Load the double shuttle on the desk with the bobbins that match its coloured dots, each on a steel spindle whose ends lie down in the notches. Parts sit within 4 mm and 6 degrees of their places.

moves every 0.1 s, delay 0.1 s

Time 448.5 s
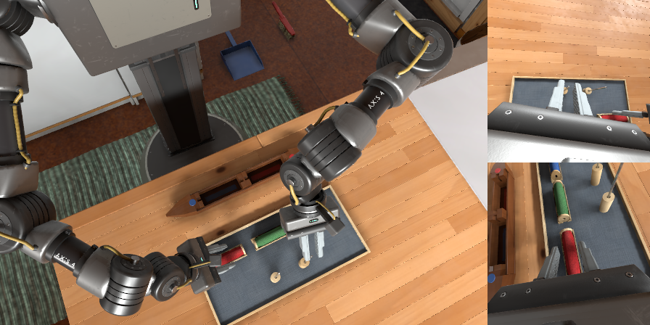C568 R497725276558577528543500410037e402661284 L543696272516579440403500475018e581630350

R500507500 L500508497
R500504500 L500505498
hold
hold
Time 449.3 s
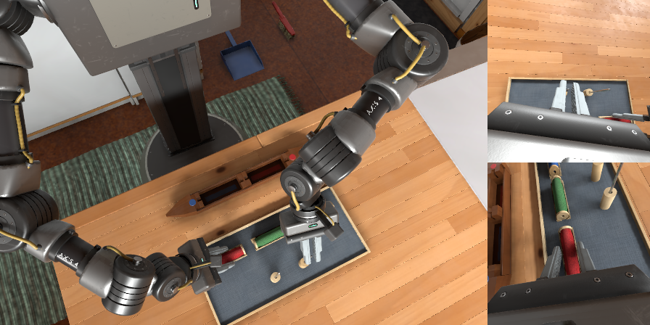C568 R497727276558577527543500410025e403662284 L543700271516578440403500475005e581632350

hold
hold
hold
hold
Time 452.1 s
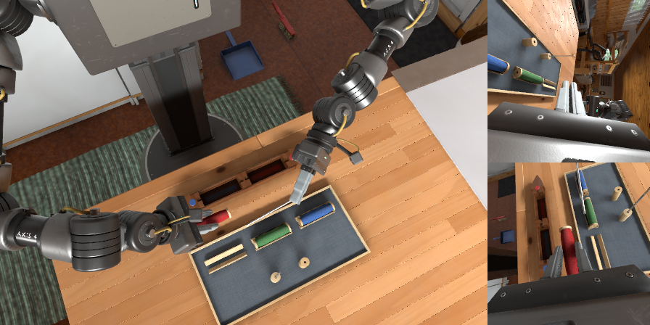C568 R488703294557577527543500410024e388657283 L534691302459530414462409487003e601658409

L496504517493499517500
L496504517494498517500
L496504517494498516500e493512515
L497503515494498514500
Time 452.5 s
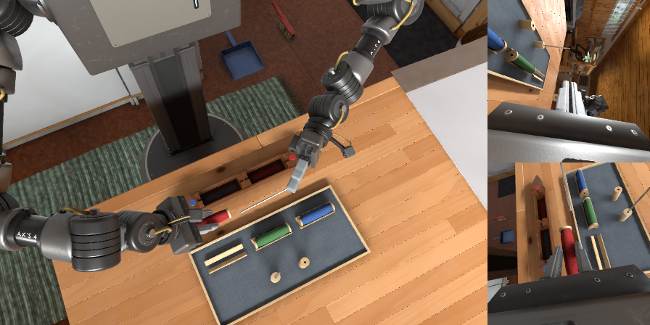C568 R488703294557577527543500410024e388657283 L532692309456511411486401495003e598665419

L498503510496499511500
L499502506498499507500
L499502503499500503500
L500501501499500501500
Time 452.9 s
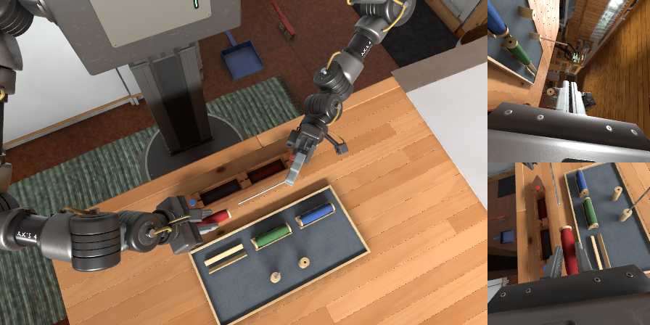C568 R488703294557577527543500410024e388657283 L532693313457501410500400500003e596669423

hold
hold
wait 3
R501496500
R501489500
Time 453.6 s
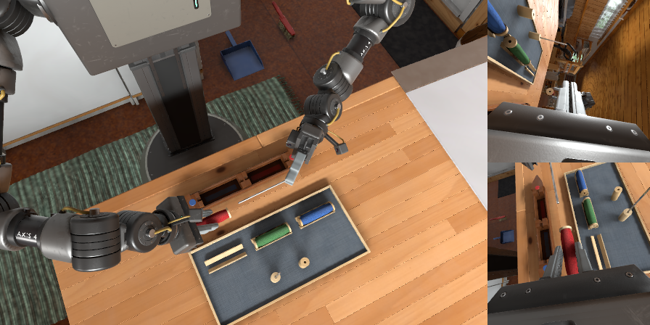C568 R488703294557577527543500410024e388657283 L532693313456500410500400500003e596669423

R502481500500499499500
R503476501
R504479501
R505487502500499500500
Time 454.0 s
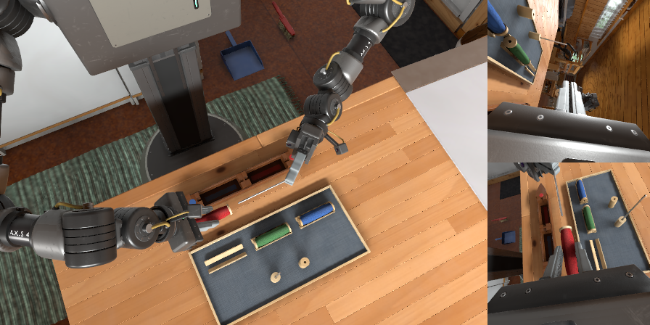C568 R489694294558577528544500410024e389653281 L532693313456500410500400500003e596669423

R507494503
R508498504
R507501504
R507501503
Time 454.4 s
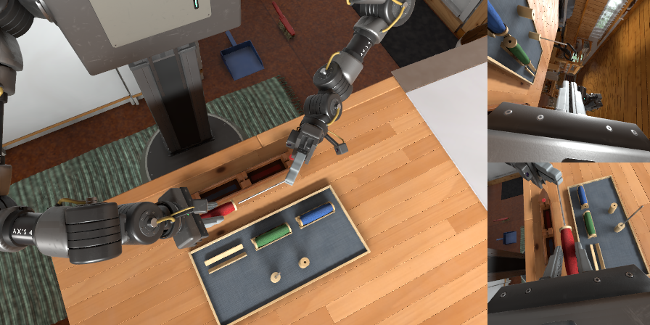C568 R492692296558577528544500410024e392651280 L532693313456500410500400500003e596669423

R507501503
R506501503
R503501502
hold
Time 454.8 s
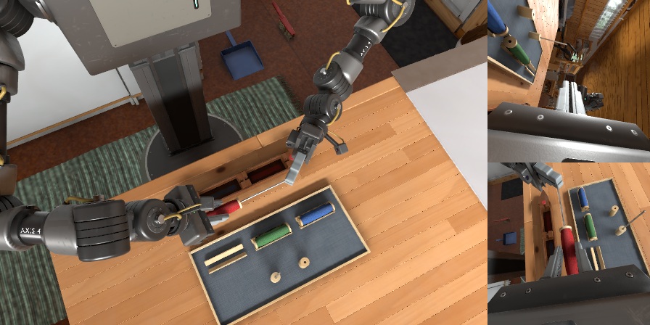C568 R495692297558577528544500410024e395651280 L532693313456500410500400500003e596669423

L499501500
hold
R501501501
R505501503
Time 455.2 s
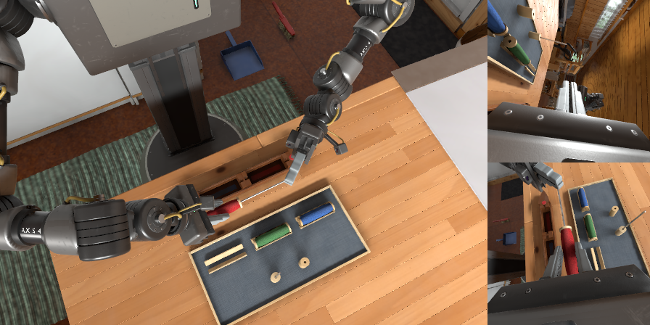C568 R495692297558577528544500410024e395651280 L532693313456500410500400500003e596669423

R511501505
R519501509
R527501514
R530501516
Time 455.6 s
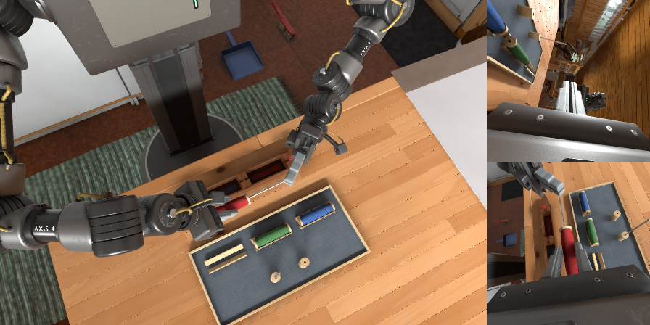C568 R501692300558577528544500410024e400651280 L531693313456500410500400500003e596669423

R531501516
R531501516
R529501515
R521501512
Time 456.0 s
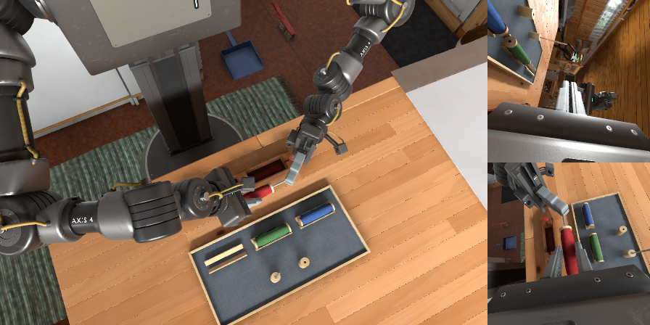C568 R514692307558577528545500410024e414652281 L532693313456500410500400500003e596669423

R514500507
R506500503
R501501501 L500501500500500500519
hold
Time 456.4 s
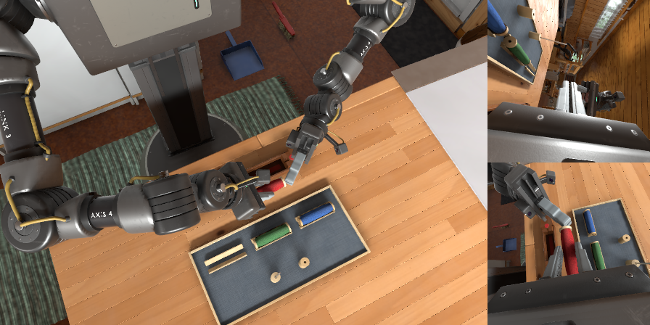C568 R519692309558577528544500410024e421652283 L532693313456500410500400500003e596669423

hold
hold
hold
hold
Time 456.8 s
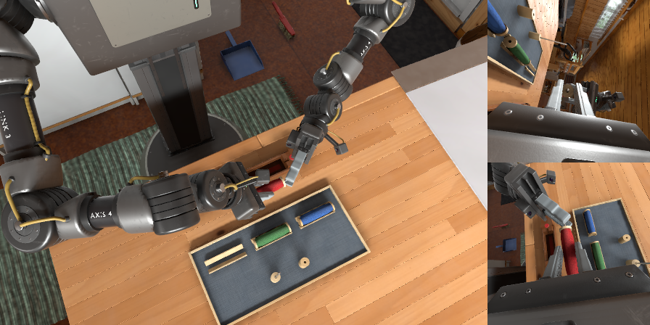C568 R519692309558577528544500410024e421652283 L532693313456500410500400500022e596669423

hold
L505501503
L512501506500500500518
L520502507499501499500
L524503507499503497500
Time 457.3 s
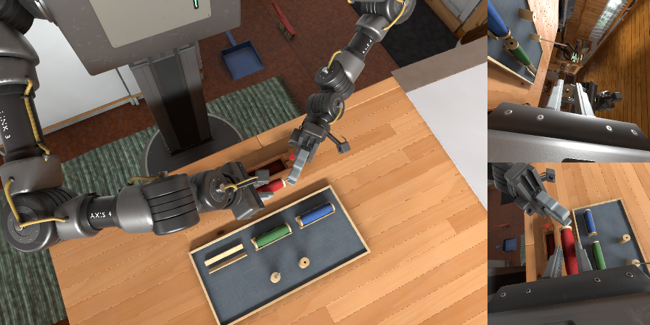C568 R519692309558577528544500410024e421652283 L534693314456500410500400500024e597668425

L518503504498506492500
L509503500496509488500
L504503498495510486500
L503503497495510486500
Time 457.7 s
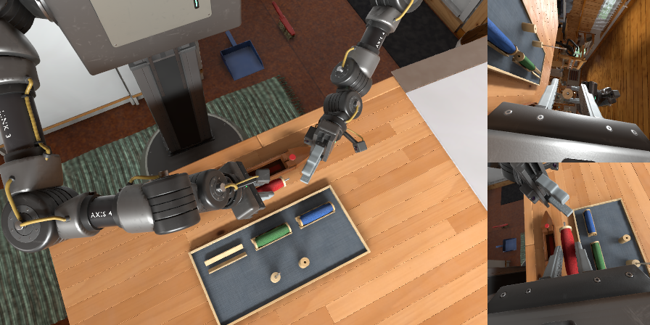C568 R519692310558577528544500410024e421652283 L542694316449501414490401504040e600662426

L503504497495511485500
L503504496495511485500
L503504496496511486500
L503505495496511486500
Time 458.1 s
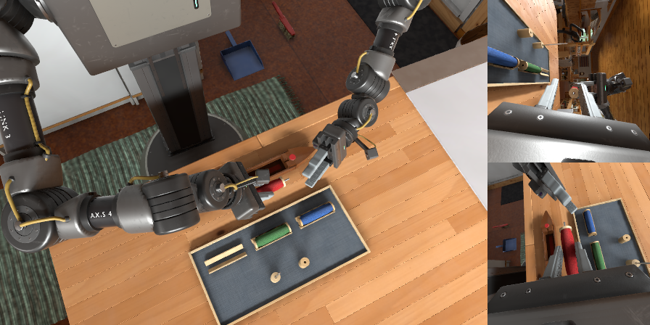C568 R519692309558577528544500410024e421652283 L543695315437507422470406515040e603657422

L503505495496511486500
L503504495495510486500
L504504495495510485500
R500501501 L504505496495511485500
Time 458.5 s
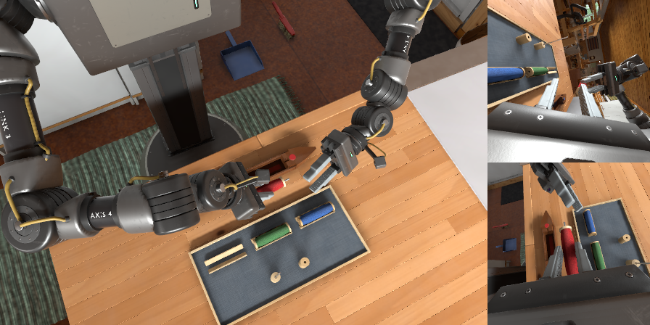C568 R519692309558577528544500410024e421652283 L544696313428516432455415527040e605653416

R501503505 L504505495496511486500
R501507510 L503505495496511486500
R503513520500500501500 L504505495496511485500
R504519529 L505505496495510485500
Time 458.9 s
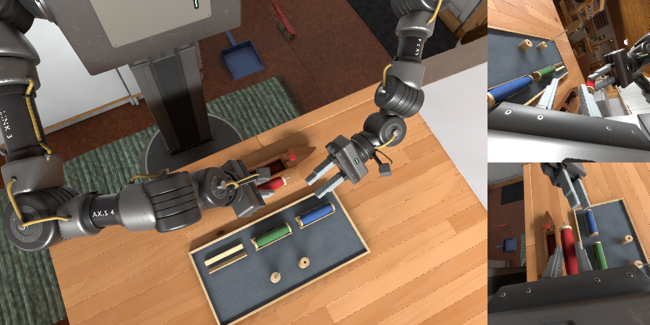C568 R520693311558577528544500410024e421653283 L546698311423527443444428541040e606649409

R505523537499501501500 L505505496495510486500
R505525541499501501500 L504505496496511486500
R505526537499501502500 L504505495496511486500
R504528531 L504506495495511485500
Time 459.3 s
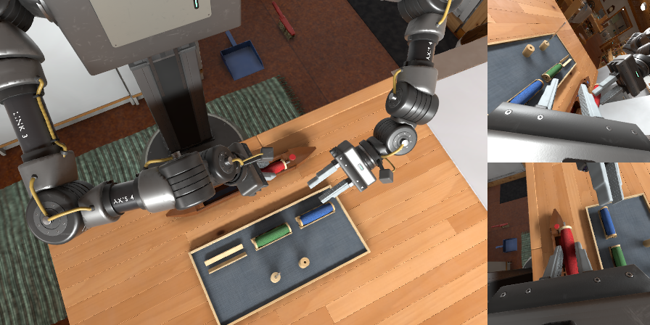C568 R522702326556578527544500410024e426660288 L548700309422540452438444555040e606643401

R502530518 L505507496495510485500
R500531508 L504507496496510486500
R499525502500500501500 L503507496496511486500e499481480
R499517500 L504507496496511485500
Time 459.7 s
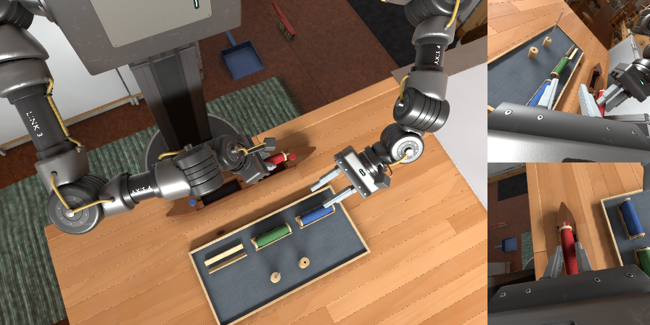C568 R523714335555579527543500410024e428668294 L550702307425553461438462568040e606638394

R500509500 L504507497495511485500
L504509497495510486500
L503516495495510486500
L503524493496510486500
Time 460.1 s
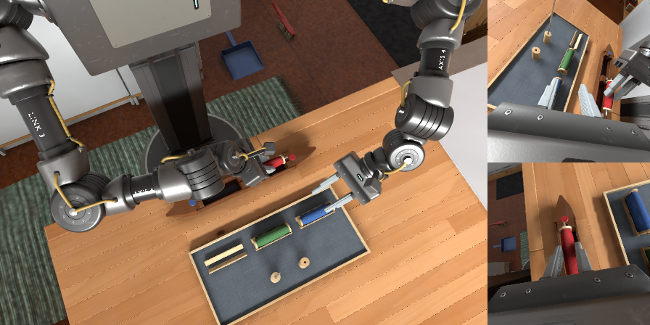C568 R523719335555579527543500410024e428671296 L552705305432566468444481580040e605632386

L500531493496510486500
L498533495496509488500
L497526499497506491500
L499517500498503494500
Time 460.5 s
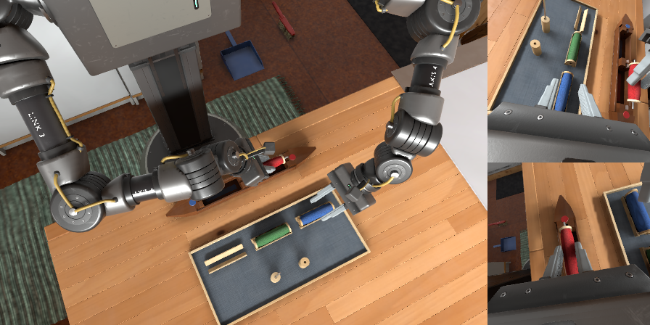C568 R523719335555579527543500410024e428671296 L552717303441576473454496589040e601633377

L499508501
L499503500500501499500
hold
hold
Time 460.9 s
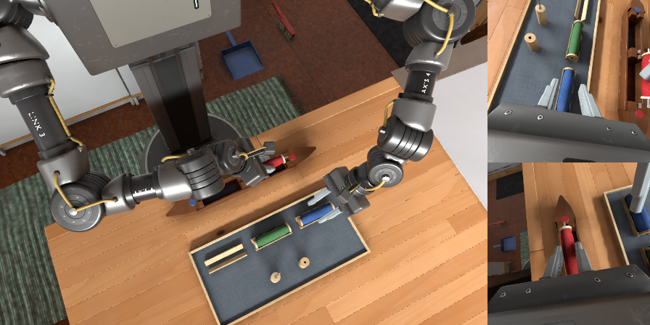C568 R523718335555579527543500410024e428671296 L551721303444579473457500590040e600634375

hold
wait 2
R500504500499500500500
R500507499 L500502500500500500497
R501509500500500501500 L500506500
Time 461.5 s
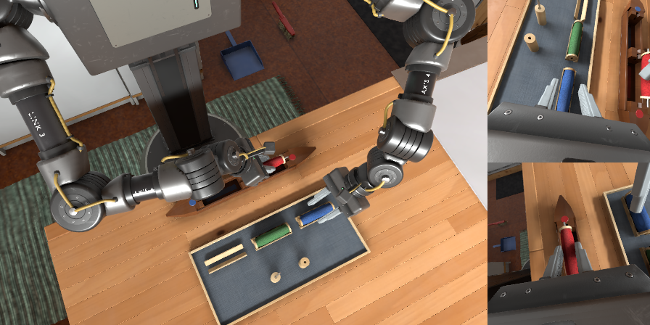C568 R523719335555580526543500410024e428671296 L551721303444579473457500590040e599634375

R501509500 L500510499
R500508500 L500512499
R500507500 L501511499500499500500
R501506500 L500509500
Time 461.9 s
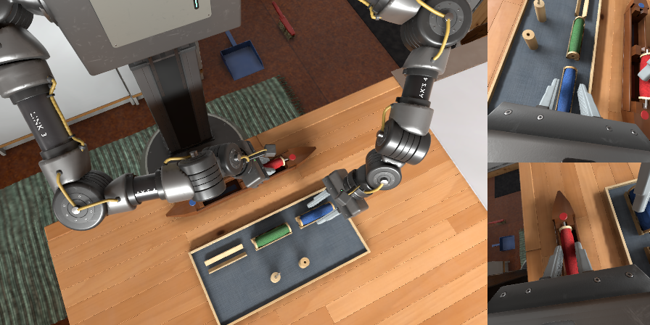C568 R523722335554580526543500410024e428672297 L551724303444579473457500590037e599636374

R502505501 L500507500
R501504501500500499500 L500505500
R500505501500500498500 L500502500500500500463
R499505500501500497500 L500501500
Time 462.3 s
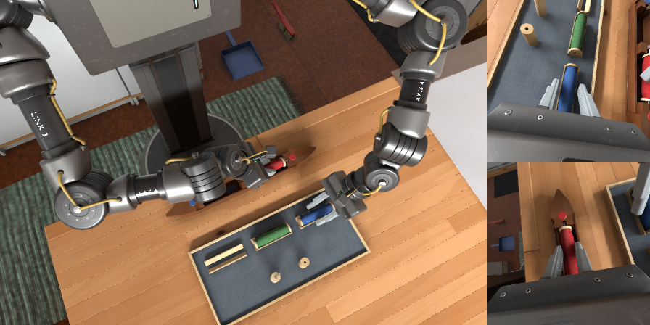C568 R524724335554580526543500410024e428673298 L552727302444579473456500590037e598638374

R499505499502500497500
hold
hold
hold
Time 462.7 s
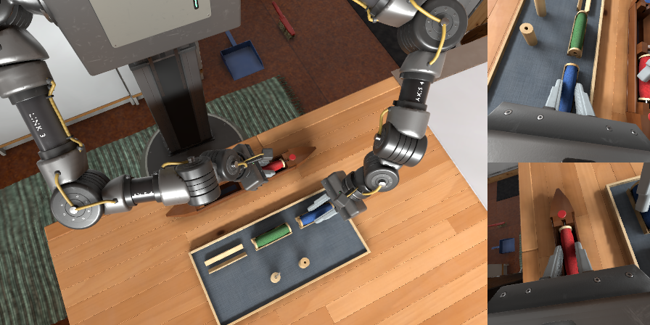C568 R524726335557578527543500410024e425675298 L551727302444579473456500590024e598638374

hold
hold
hold
R500501500500500499510
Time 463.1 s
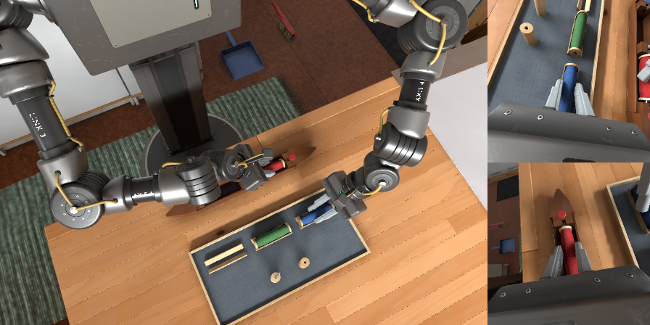C568 R524726335557578527543500410024e425675298 L552727302444579473456500590024e598638374

R500501500500500500508
hold
hold
R499499500 L500498500
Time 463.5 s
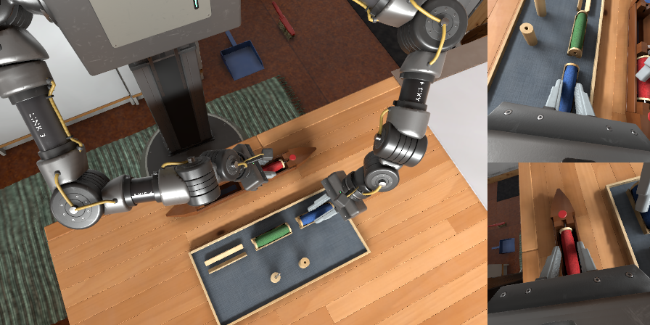C568 R524725335557577527543500410032e425675298 L552727302444579473456500590024e598638374

R499493500e500498499 L500493500
R498483498500500500514 L499484501
R497471495 L498472504
R496467488500504500500 L495465511
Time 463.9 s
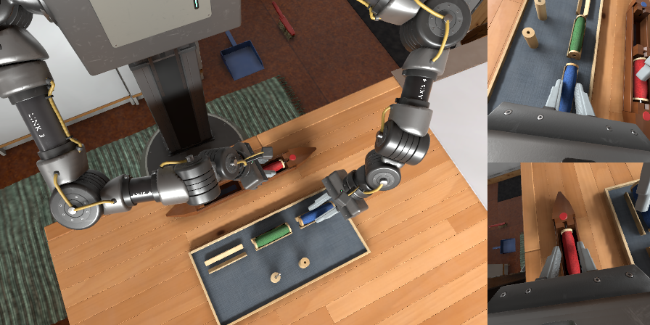C568 R523722335557577528543500410036e425674298 L551723303445579473456500590024e599635375

R497473479500511500500 L488465523
R497481472500516500500 L484470532
R497484469500518500500 L483475534
R497485467500519500500 L485482529
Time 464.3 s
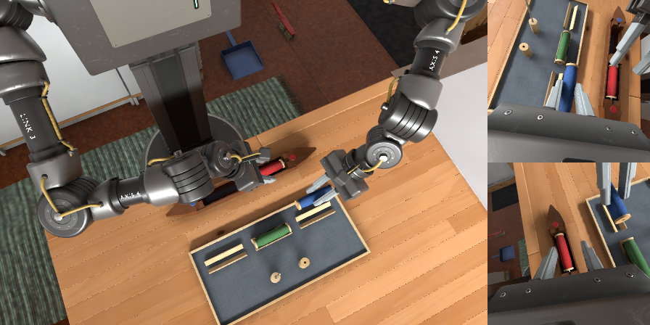C568 R522710326560577519530500405046e423668292 L547709311445579473456500590024e605628384

R497486466500519500500 L490489520
R497487465500519500500 L495494511
R497486465500518499500
R497486466499518500500
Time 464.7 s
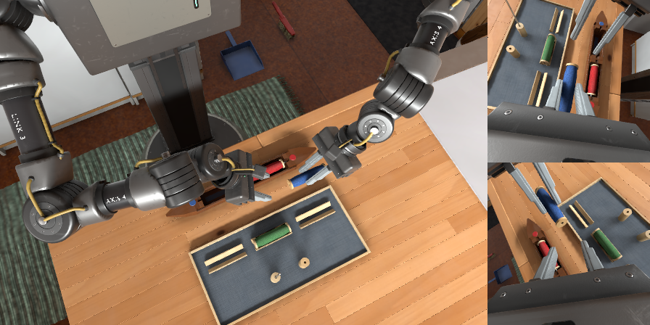C568 R520703312563577502502500400046e420664289 L543703321445579473456500590024e608625391

R496486466499519500500
R497485466500519500500
R496486466500518500500e504473487
R496486466499518500500e506466486
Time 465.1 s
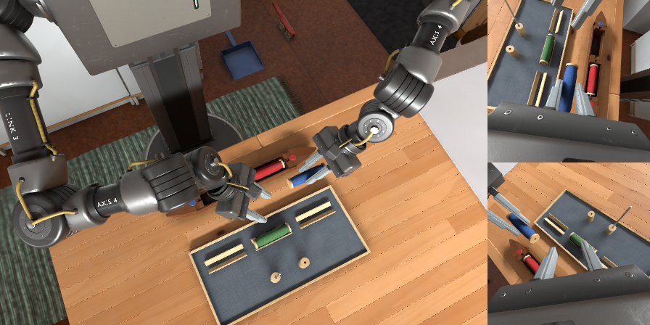C568 R519696297562577485475500403046e420658286 L543703321444579473456500590024e608625391

R496486466500519500500e507461486
R496487467500519500500e510457488
R498489467500518500500e511457490
R503494468500517500500e515467496
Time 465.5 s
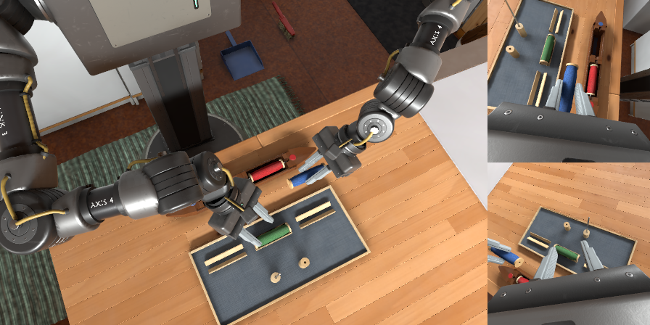C568 R517690283555577468450500414046e422643280 L543703320444579473456500590024e608625391

R512501468500517500500e522482503
R515506473499514500500
R513506481499509500500
R508505490500505500500
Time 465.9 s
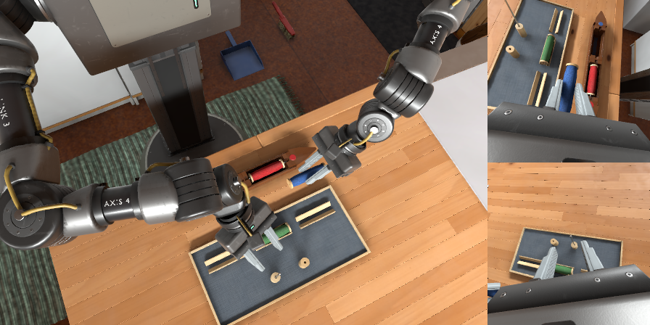C568 R521689270546577456431500428046e430635280 L543703321445579473456500590024e608625391

R503503496
hold
hold
hold
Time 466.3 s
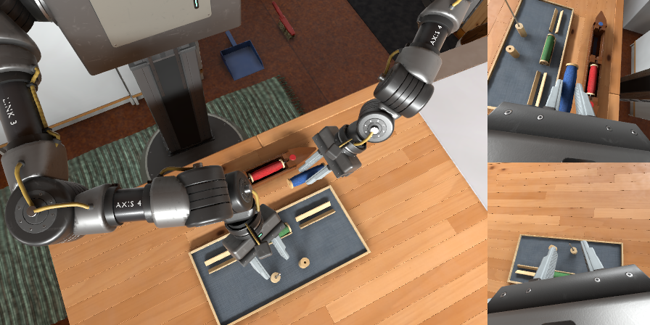C568 R523690267544577454427500431046e432635281 L543703321444579473456500590024e608625391

hold
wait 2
R502505498500500500472
R505510495 L499501500
R508514493
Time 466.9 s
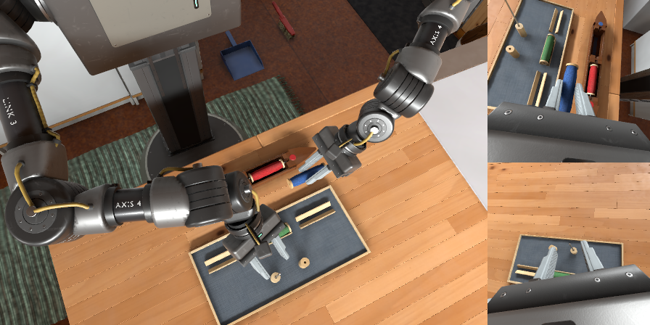C568 R523691267544577454427500431044e432636281 L543703321444579473456500590024e608625391

R509515491
R507514493
R504511496
R502509498
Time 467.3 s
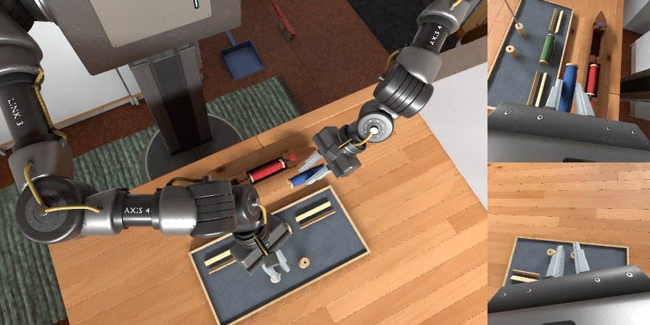C568 R526697263544577454427500431018e434638283 L543703320444579473456500590024e608625391

R502507498
R501505499
hold
hold
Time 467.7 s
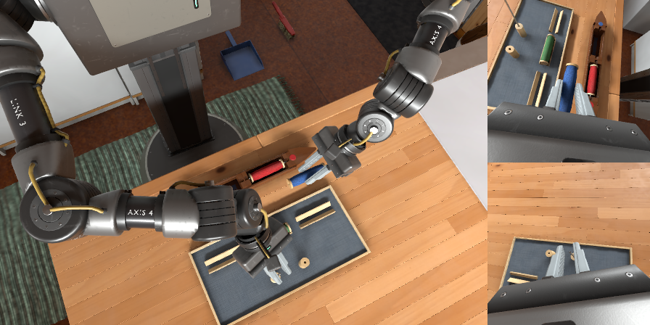C568 R527699263544577454427500431018e435640283 L543703321444579473456500590024e608625391

R500501500500500500482
hold
hold
hold
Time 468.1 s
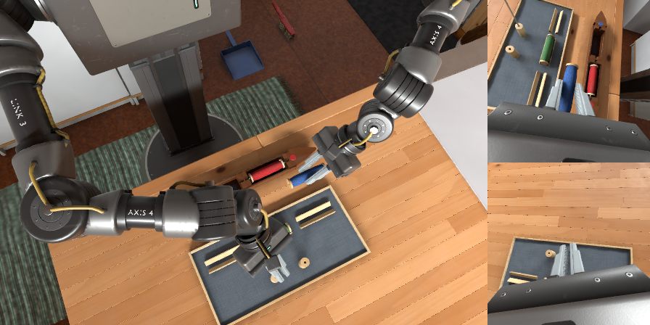C568 R527699263544577454427500431003e435640283 L543703321444579473456500590024e608625391

hold
hold
R500494500
R500487500
R500477500
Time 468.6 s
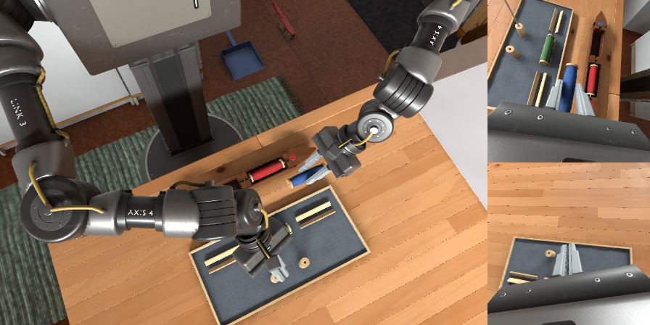C568 R527699263544577454427500431003e435639283 L543703320444579473456500590024e608625391

R500472501
R497473504502501497500
R495482508504501494500
R493492510507502490500
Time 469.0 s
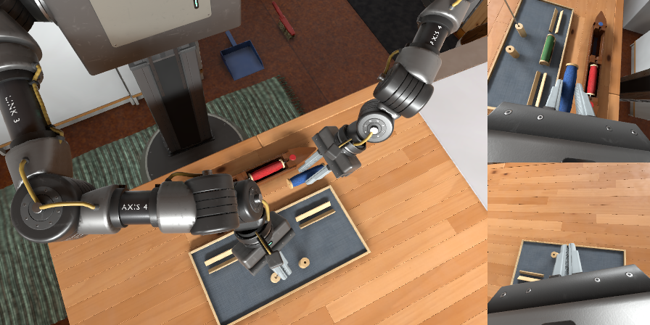C568 R527688263545577454427502432003e434634282 L543703321444579473456500590024e608625391

R492500512510502487500
R491505514511502485500
R490506515511503484500
R490506515510503485500
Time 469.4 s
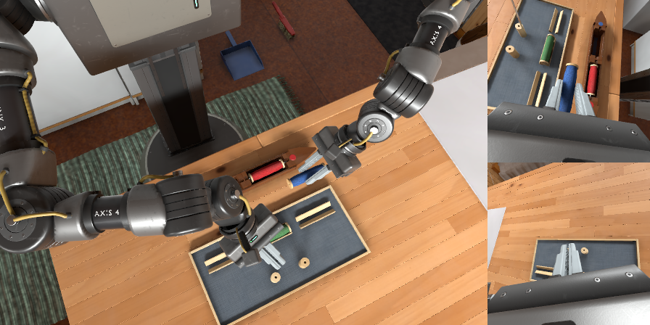C568 R524686268557573462427523435003e423640279 L543703320444579473456500590024e608625391

R490505515510502485500
R490505515510502485500
R490505515511503484500
R490505515511503484500
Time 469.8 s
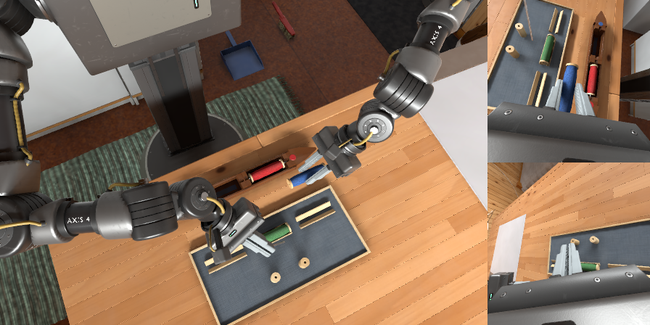C568 R520688275571564470433548444003e408652280 L543703321444579473456500590024e608625391

R490505515510502484500
R490505515510502485500
R490505515510503485500
R489505514511503484500
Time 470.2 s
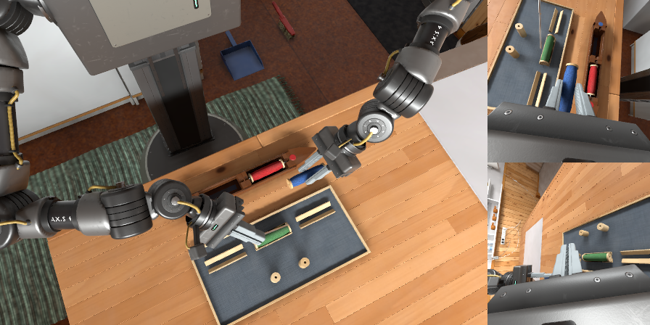C568 R515689281583551475444570456003e394664286 L543703320444579473456500590024e608625391

R489504514511502484500
R489504515510502484500
R489504515510503485500
R489505514510503485500
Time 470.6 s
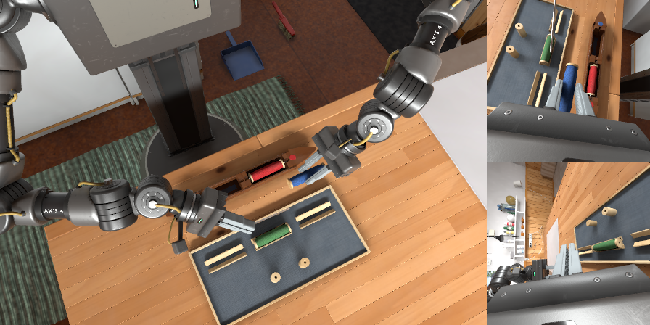C568 R511690287592534479461587470003e383676296 L543703320444579473456500590024e608625391

R489504514510503485500
R489504514511503484500
R489505514511503485500
R489505512509503486500e488515523
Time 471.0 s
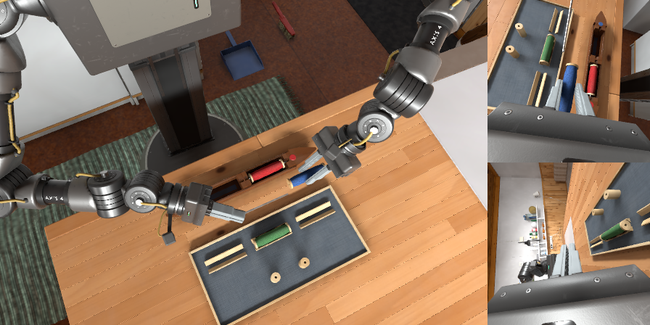C568 R506692293596517478480597486003e375685308 L543703321444579473456500590024e608625391

R490504511508503487500
R493503508506502491500
R496502505504501494500
R498501502
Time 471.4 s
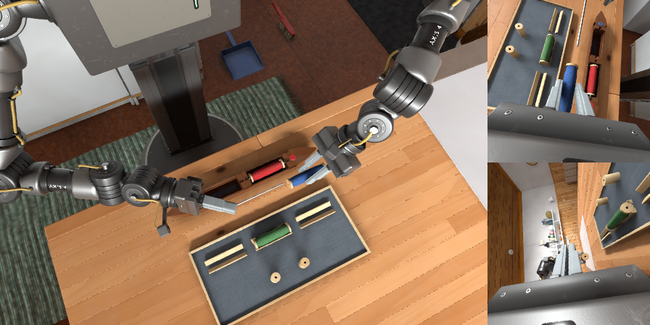C568 R501693298597502476497600498003e371691317 L543703321444579473456500590024e608625391

hold
hold
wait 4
L499496500
L499490500
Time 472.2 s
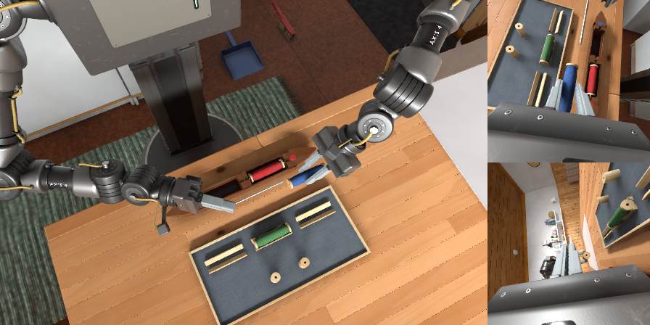C568 R501693298597500475500600500003e370692318 L543703321444579473456500590024e608625391

L499482500
L498478500e502484502
L496482500e501486500
L494489498500500501500e500491498
